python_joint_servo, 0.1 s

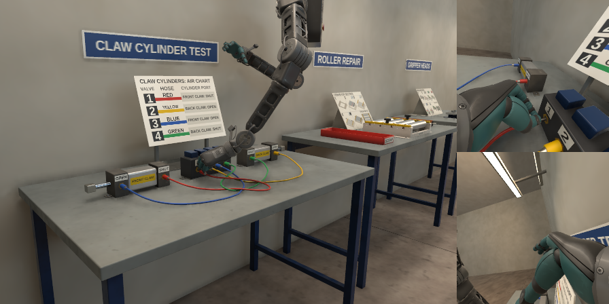R joints 0 15 -34 126 80 -49 -12, 300 118 519, -34 85 -41, 60 53 60, 96, tips 15 -12 123, 21 106 124, 4 106 125, -13 107 122. L joints -18 47 -27 57 56 23 63, 338 547 52, 56 -41 -72, -60 -80 0, 0, tips 20 -40 123, 17 -50 124, 6 -44 65, -10 -42 58. Torso joints 662. Base. Camera -113 1824 413, 25 -94 -21, -97 -26 1
right.servo_j([-0.008, 0.256, -0.597, 2.198, 1.396, -0.850, -0.209])
right.gripper.move(0.096)
right.move_thumb(0.015, -0.012, 0.123)
right.move_index(0.021, 0.106, 0.124)
right.move_middle(0.004, 0.106, 0.125)
right.move_ring(-0.013, 0.107, 0.122)
left.servo_j([-0.307, 0.821, -0.474, 0.994, 0.984, 0.397, 1.107])
left.gripper.move(0.000)
left.move_thumb(0.020, -0.040, 0.123)
left.move_index(0.017, -0.050, 0.124)
left.move_middle(0.006, -0.044, 0.065)
left.move_ring(-0.010, -0.042, 0.058)
torso.move(0.662)
base.move(0.000, 0.000, 0.000)

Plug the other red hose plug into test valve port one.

right.servo_j([-0.008, 0.256, -0.596, 2.199, 1.396, -0.850, -0.208])
left.servo_j([-0.293, 0.810, -0.487, 0.975, 0.976, 0.401, 1.113])
left.move_thumb(0.016, -0.044, 0.123)
left.move_index(0.017, -0.049, 0.124)
left.move_middle(0.006, -0.043, 0.074)
left.move_ring(-0.010, -0.040, 0.065)
base.move(0.000, 0.000, 0.001)
